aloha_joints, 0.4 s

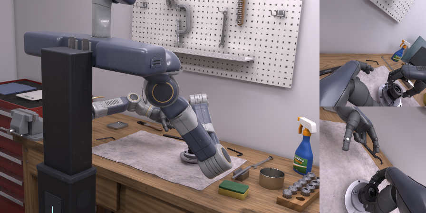R joints 46 39 -75 106 32 -76 16, 485 -101 83, -1 1 -100, 90 43 0, 42, tips 15 18 125, 24 75 126, 6 75 125, -10 43 56, -22 41 51. L joints 44 38 -65 79 91 -54 7, 524 20 118, -27 -84 -47, -95 30 0, 93, tips 15 7 124, 24 -101 125, 7 -101 125, -10 -40 66, -22 -39 59. Torso joints 680. Base. Camera -932 -956 677, 78 57 -26, 60 -80 4
[0.765, 0.655, -1.137, 1.375, 1.596, -0.943, 0.125, 0.97, 0.015, 0.007, 0.124, 0.024, -0.101, 0.125, 0.007, -0.101, 0.125, -0.010, -0.040, 0.066, -0.022, -0.039, 0.059, 0.810, 0.686, -1.303, 1.850, 0.550, -1.328, 0.280, 0.44, 0.015, 0.018, 0.125, 0.024, 0.075, 0.126, 0.006, 0.075, 0.125, -0.010, 0.043, 0.056, -0.022, 0.041, 0.051, 0.680, 0.000, 0.000, 0.000]

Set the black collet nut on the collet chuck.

[0.766, 0.653, -1.138, 1.375, 1.595, -0.942, 0.123, 0.97, 0.015, 0.007, 0.124, 0.024, -0.101, 0.125, 0.007, -0.101, 0.125, -0.010, -0.040, 0.066, -0.021, -0.039, 0.059, 0.375, 0.639, -1.141, 1.775, -0.029, -1.829, 1.222, 0.28, 0.017, 0.044, 0.117, 0.022, 0.062, 0.123, 0.006, 0.063, 0.122, -0.010, 0.044, 0.056, -0.021, 0.041, 0.051, 0.681, 0.000, 0.000, 0.000]
